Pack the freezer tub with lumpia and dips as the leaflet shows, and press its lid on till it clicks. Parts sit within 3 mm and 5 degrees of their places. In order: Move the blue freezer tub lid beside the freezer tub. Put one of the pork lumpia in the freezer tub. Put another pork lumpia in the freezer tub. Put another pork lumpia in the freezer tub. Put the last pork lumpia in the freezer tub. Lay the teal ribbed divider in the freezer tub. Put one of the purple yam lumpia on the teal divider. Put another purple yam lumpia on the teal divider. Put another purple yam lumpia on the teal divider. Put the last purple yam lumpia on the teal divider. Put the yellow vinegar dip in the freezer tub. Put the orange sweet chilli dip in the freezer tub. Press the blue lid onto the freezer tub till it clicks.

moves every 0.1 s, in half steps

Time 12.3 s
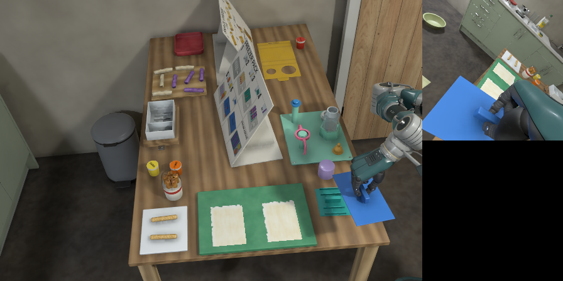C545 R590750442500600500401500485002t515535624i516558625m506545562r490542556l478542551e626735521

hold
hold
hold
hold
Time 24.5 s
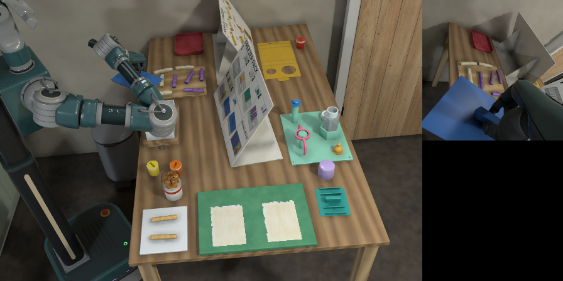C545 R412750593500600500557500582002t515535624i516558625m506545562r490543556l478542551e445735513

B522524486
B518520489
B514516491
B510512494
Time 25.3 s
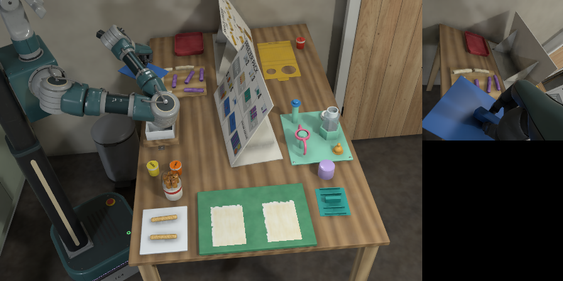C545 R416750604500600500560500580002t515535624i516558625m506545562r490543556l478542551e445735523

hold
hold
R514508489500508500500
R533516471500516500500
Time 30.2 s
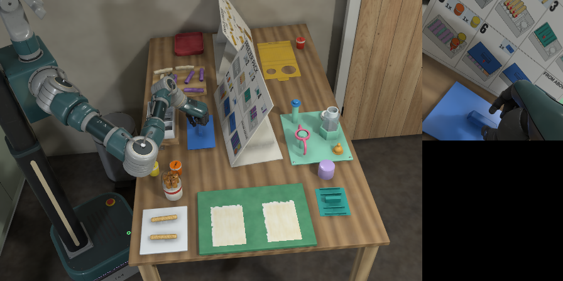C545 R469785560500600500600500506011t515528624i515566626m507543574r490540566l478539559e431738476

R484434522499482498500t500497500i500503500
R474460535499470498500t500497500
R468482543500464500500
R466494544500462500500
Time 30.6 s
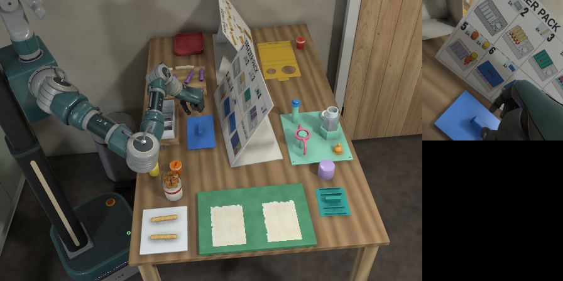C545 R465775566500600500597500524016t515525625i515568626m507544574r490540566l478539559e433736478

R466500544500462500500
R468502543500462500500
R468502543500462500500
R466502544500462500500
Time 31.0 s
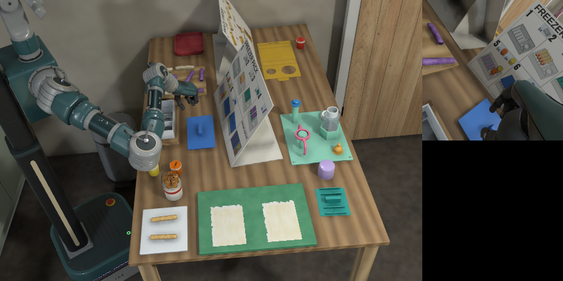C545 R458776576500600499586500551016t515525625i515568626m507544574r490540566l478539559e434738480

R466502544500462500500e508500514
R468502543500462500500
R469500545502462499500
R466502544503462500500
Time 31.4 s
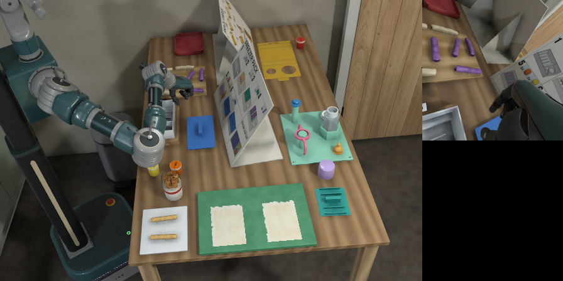C545 R452777585501600499568500573016t515525625i515568626m507544574r490540566l478539559e436739485

R466500544501462502500
R468500543500464500500
R469502545500464500500
R468502543500462500500
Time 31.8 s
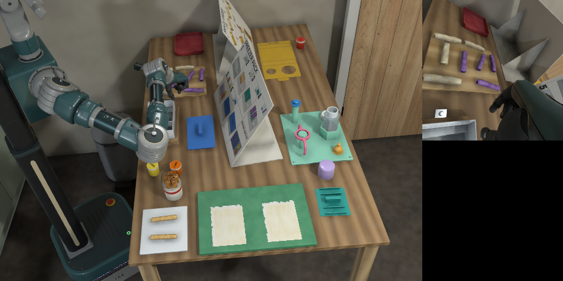C545 R445777594500600499546500589016t515525625i515568626m507544574r490540566l478539559e438740491

R466502544502462499500
R464502545502462499500
R462506549500462500500
R461510554500464500500
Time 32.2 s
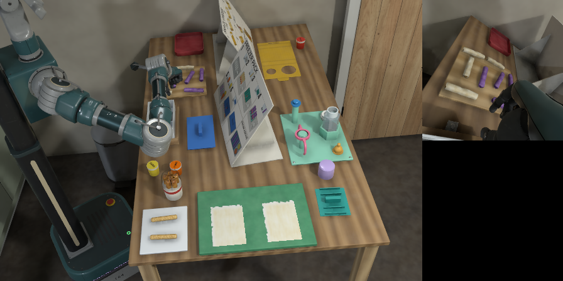C545 R438778604500600500519500598016t515525625i515568626m507544574r490540566l478539559e440742500

R454520564500466500500
R450526569500470500500e504516568
R455528560500480500500
R466524541502492499500
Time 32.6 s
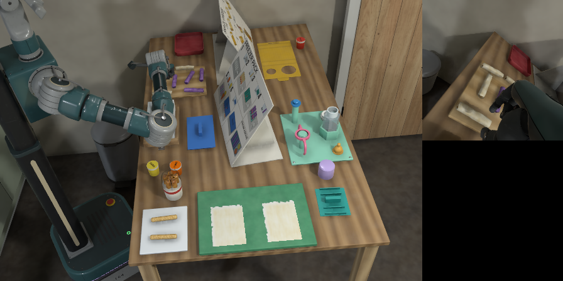C545 R429783618500600499497501600016t515525625i515568626m507544574r490540566l478539559e441746514

R480516520503498500500
hold
R497500500500500500500
hold
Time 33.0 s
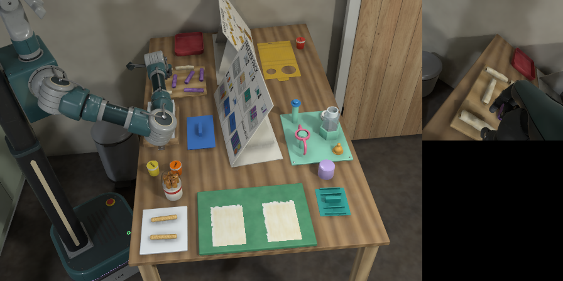C545 R427785620500600500496500600016t515525625i515568626m507544574r490540566l478539559e441747516

R497500502
R498508501
R497518500
R497524500
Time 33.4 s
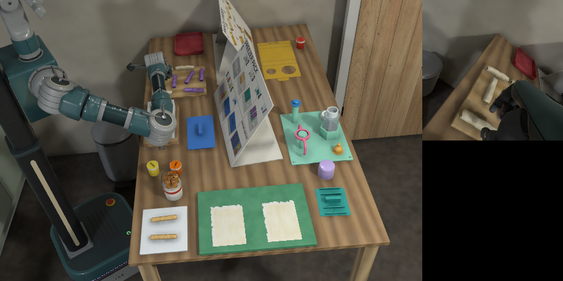C545 R427787620500600500496500600016t515525625i515568626m507544574r490540566l478539559e440748516

R497524500
R496524501500498500500
R496524501
R496524501
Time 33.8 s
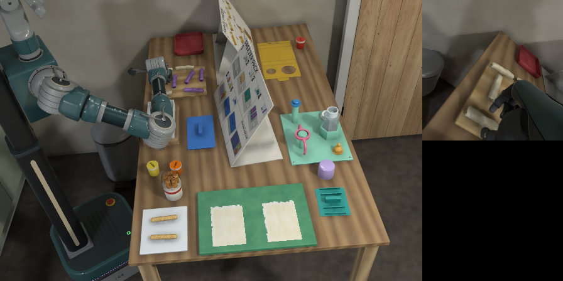C545 R426793620500600500495500600016t515525625i515568626m507544574r490540566l478539559e439750515

R497522500
hold
hold
R498506501
hold
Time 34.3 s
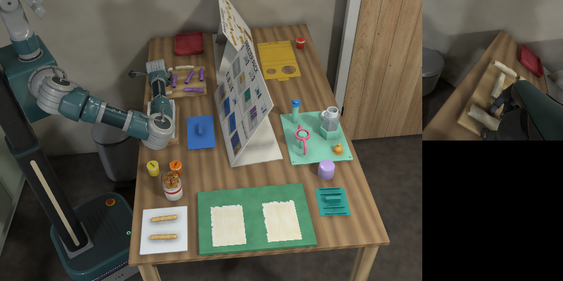C545 R426795621500600500495500600016t515524624i515568626m507544574r490540566l478539559e439752515

R499504498t500504500i500496500
R499502498t500506500i500494500
R499498498t500506500
R497498500t500506500i501493500
R497498500t500505500
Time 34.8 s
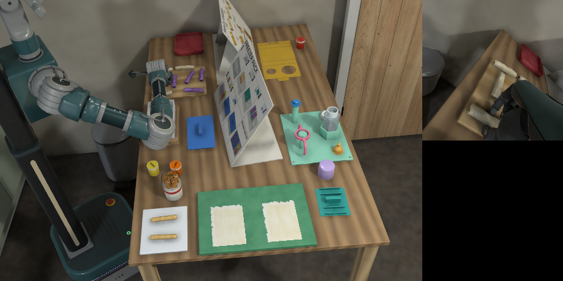C545 R426795620500600500495500600009t515529625i515563626m507543574r490540566l478539559e439751515

Rt500501499i500498499
Rt501505498i501494498m500500499r500500499l500500499
Rt501507497i501492497m500500497r500500497l501500497
Ri501493498
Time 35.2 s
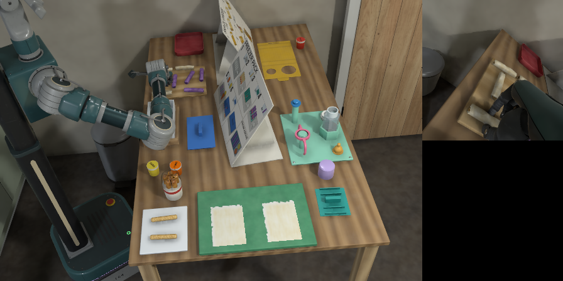C545 R426795620500600500495500600006t515531624i516560625m507544573r490540565l479539558e439751515

Rm500500497r500500497
Rt500507499m500500497r500500497l500500498
R497496500m500500497l500500498
R498480497m500500497r500500497l500500498
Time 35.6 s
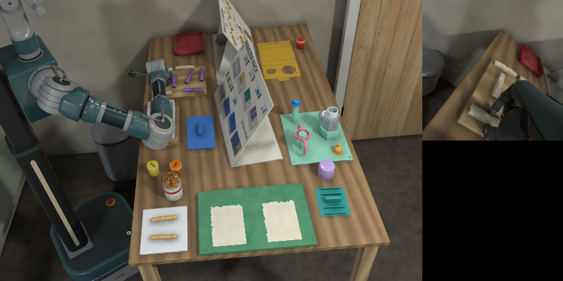C545 R426794620500600500495500600006t515531624i516560625m507544569r490540561l479539555e439751515

R498460494m500500497r500500497l500501498
R499438483503500500500
R499426470506500501500m500500497r500501498l500501498
R504430446514500499500
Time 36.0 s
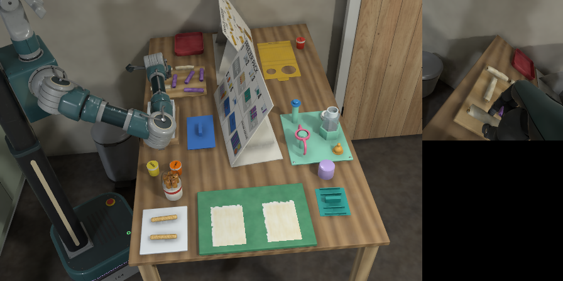C545 R427783617500600502495498600006t515531624i516560625m507544566r490540558l479540553e441747511

R505448425521498501500
R507472408527498502500t501506498m500501499r499502499l500501500e472472362
R509490404530500502500
R508504405530500502500
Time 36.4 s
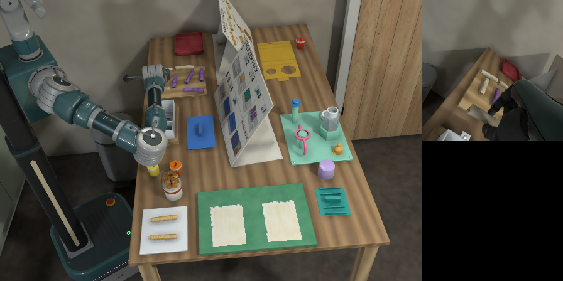C545 R428775601499598518495482598006t515531624i516560625m507544564r490542557l478541552e435741484

R506514414527500502500
R506522437517500499500
R503524462507500499500
R501518484
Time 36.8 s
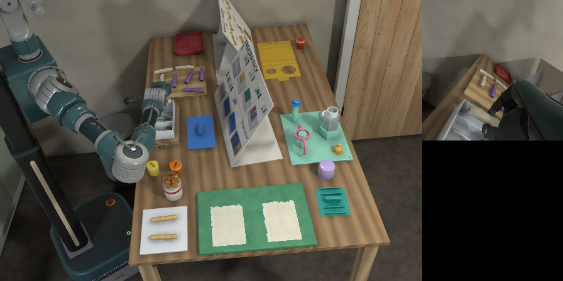C545 R430779585499594534495466594006t515531624i516560625m507545564r490543557l478541552e425733466

hold
hold
hold
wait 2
R494500502
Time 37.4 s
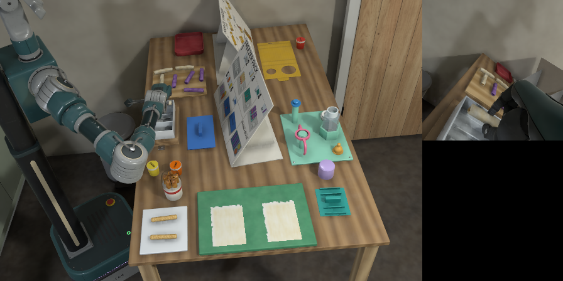C545 R430780585499594534495466594006t515531624i516560625m507545564r490543557l478541552e425733465

hold
hold
hold
R497510502
R496524505
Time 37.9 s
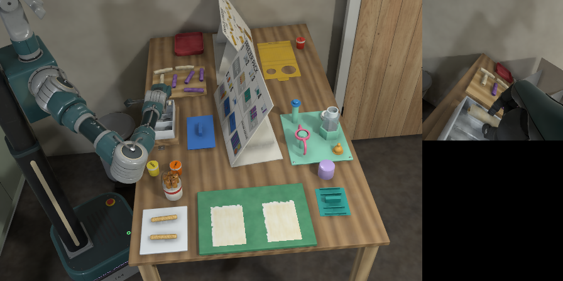C545 R430781585499594534495466594006t515531624i516560625m507545564r490543557l478541552e425733466

R496532508
R496534508
R495532506
R496528505t501505499i501495499
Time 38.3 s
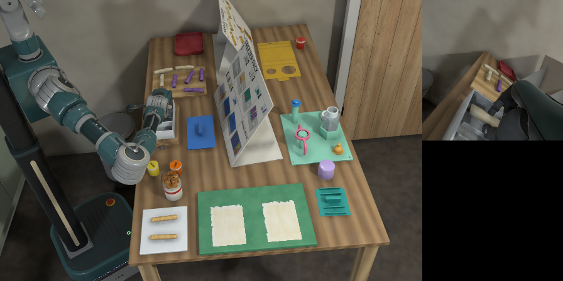C545 R429788586498594534495466594006t515531624i516560625m507545564r490543557l478541552e425737467

R498516501t500502500i500498500
Rt500499500i500501500
Rt500499500
Rt500498500i500502500
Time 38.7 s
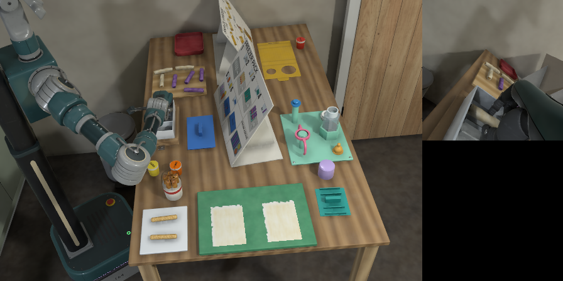C545 R430790586498594534495466594008t515530624i516561626m507545564r490543557l478541552e425738468

Rt500498500i500502500
hold
Ri499503500m500500502r500500502l500500502
Rm500501504l500500503
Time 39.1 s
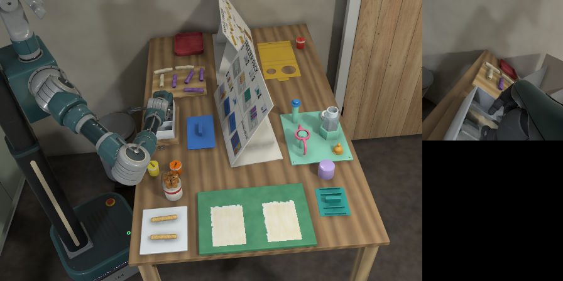C545 R430790586499594534495466594011t515528624i516563626m507545564r490543558l478542553e425738468

Rm500499506r500497504l501498505
Rr500498504l501498503
Ri500501500m499500502l501498503
R497498500m499500502r500500502
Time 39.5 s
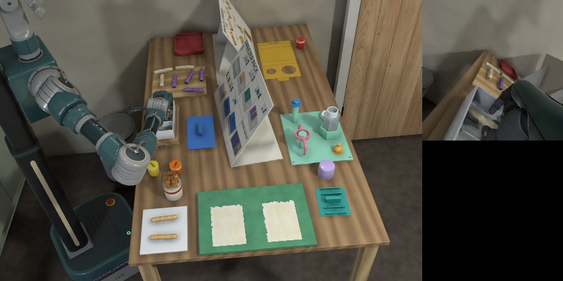C545 R430790586499594534495466594012t515528624i515565626m507544570r490540562l479539557e425738468

Ri500502500r500500502
Ri500501500m500500502r500500502
Rm500500502r500500502l500500501
hold
R496494501
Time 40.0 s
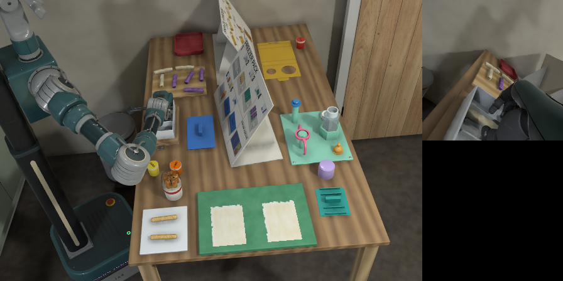C545 R430790586498594534495466594012t515528624i515566625m506544572r490540565l478539559e425738467

R496476498m500500501
R496454495
R496436498498506501500
R494432505498514504500t500497500i500503500m500500501r500500501
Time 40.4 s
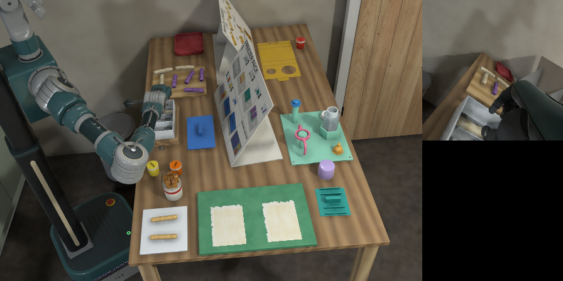C545 R430779585499594534498466594012t515528624i515566626m506544573r490540565l478539559e425734466

R492454519495524504500
R492480532494530505500
R494496541493536508500
R495500542493538508500e518550552
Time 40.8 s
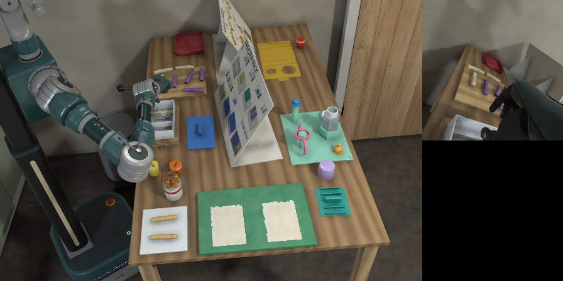C545 R429775591502595530518471594016t515525624i515569626m506544574r490540566l478539559e428740472

R494500541494538505500
R494500541494536505500
R492500539494536505500
R494500541494538505500
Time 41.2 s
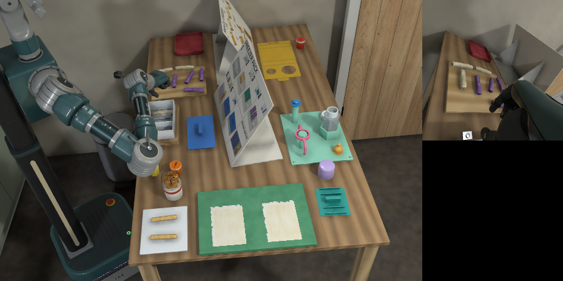C545 R428776600505597524547477585017t515525624i515569626m506544574r490540566l478539559e431751486

R492500542492538506500
R492502542492536506500
R492504539492536506500
R492502539492536506500
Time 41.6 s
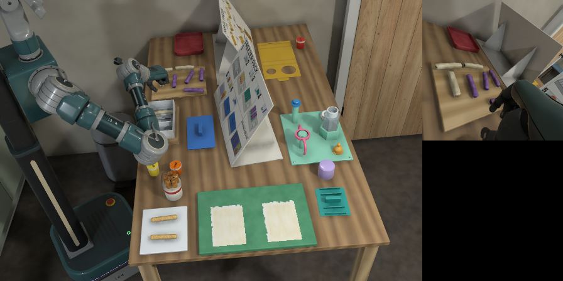C545 R427776608506598517570484570017t515525624i515569626m506544574r490540566l478539559e432761506

R494502541492536506500
R494502541492536506500
R494502541491536505500
R492502542492536503500
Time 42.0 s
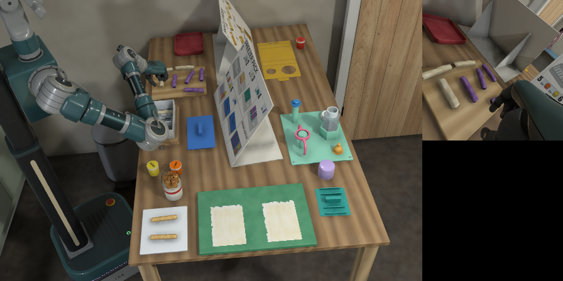C545 R427777617505599510586491549017t515525624i515569626m506544574r490540566l478539559e430765526

R493504543494536505500
R493506543492536506500e484494584
R492508549492536506500e494476581
R490510556492536506500e516440579
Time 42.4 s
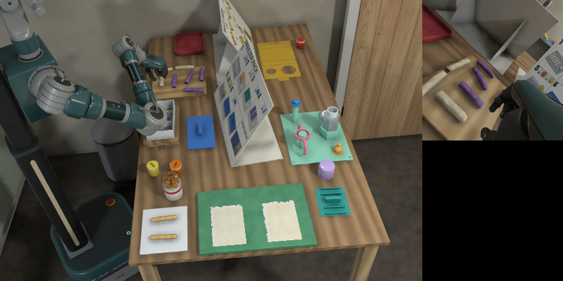C545 R425778627502600504597497525017t515525624i515569626m506544574r490540566l478539559e427764544

R490518566494534505500e515428582
R492524572494532505500e495442582
R492526565496522505500e484464568
R492524549498510501500e489474544
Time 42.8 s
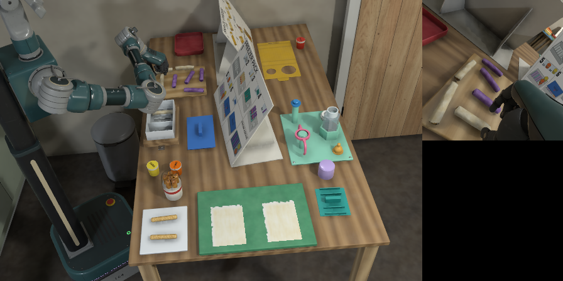C545 R424784640500600499600500505017t515525624i515569626m506544574r490540566l478539559e427751561

R495514526e496484521
hold
hold
hold
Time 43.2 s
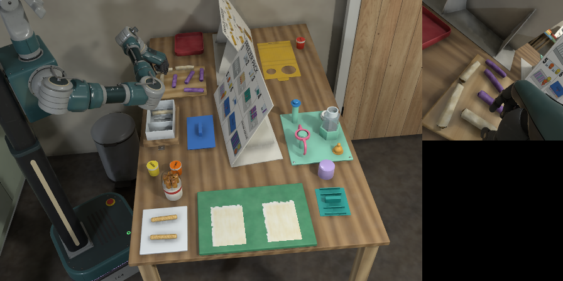C545 R424785642500600500600500505017t515525624i515569626m506544574r490540566l478539559e426749564

hold
hold
R499500498
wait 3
R500518500500498500500
R501538502t500503500i499497500
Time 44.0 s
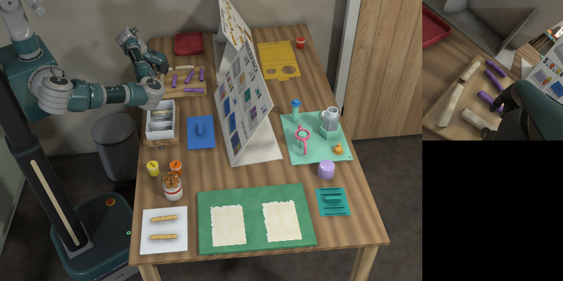C545 R424786642500600500600500506017t515525624i515569626m506544574r490540566l478539559e426750563

R503546500500496500500t501505500i500495500
R501540502t500505500i500494500
R500524500500498500500t500505500i501494500
Rt500504500i501494500
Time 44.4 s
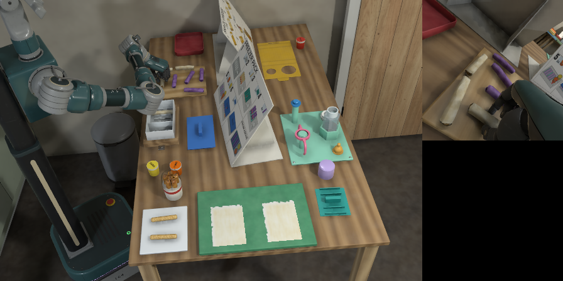C545 R425794643500600499600500508009t515530624i515563626m506544574r490540566l478539559e425753562

Rt500504500i500496500
Rt500501500i500497499
Rt500504499i500493498m500500499r500500499l501500499
Rt500506498i501492497m500500497r500500497l501500497
